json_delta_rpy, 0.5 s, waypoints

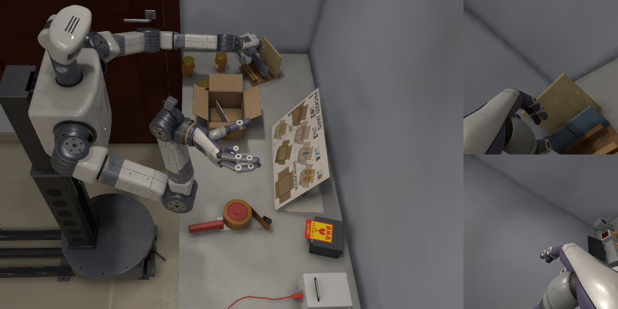R 561 -361 699, 98 10 16, 10 -99 -5, 96, tips 15 -12 123, 24 105 124, 6 106 125, -10 40 66, -22 39 60. L 706 578 135, 29 34 -90, -82 -40 -42, 26, tips 15 -26 124, 24 -67 125, 7 -67 125, -10 -40 66, -21 -39 60. Base. Camera 428 -998 1550, 8 57 -81, 100 -5 7

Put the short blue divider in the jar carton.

{"right": {"position": {"x": 0.6, "y": -0.6, "z": -0.4}, "thumb": {"thumb_x": -0.1, "thumb_y": 0.3, "thumb_z": 0.1}, "index": {"index_x": -0.8, "index_y": 0.3, "index_z": -0.1}, "middle": {"middle_x": -0.1, "middle_y": 0.0, "middle_z": 0.0}, "ring": {"ring_x": 0.0, "ring_y": 0.0, "ring_z": -0.2}, "little": {"little_x": 0.2, "little_y": 0.0, "little_z": 0.0}}, "left": {"position": {"x": 22.0, "y": 31.6, "z": -67.3}, "rotation": {"roll": 0.3, "pitch": -0.1, "yaw": 0.1}, "thumb": {"thumb_x": -0.1, "thumb_y": 0.2, "thumb_z": 0.1}, "index": {"index_x": 0.1, "index_y": -0.4, "index_z": 0.0}, "ring": {"ring_x": 0.0, "ring_y": 0.0, "ring_z": -0.2}, "little": {"little_x": 0.4, "little_y": -0.1, "little_z": -0.7}}, "base": {"forward": -0.2, "left": 0.0, "turn_left": 0.0}}
